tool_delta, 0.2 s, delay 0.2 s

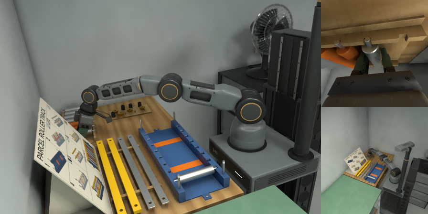R -400 586 1071, -41 91 -2, 28 10 -96, 34. Base. Camera 616, -3 42 91, 100 8 0

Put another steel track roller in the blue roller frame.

R500500500500500500466
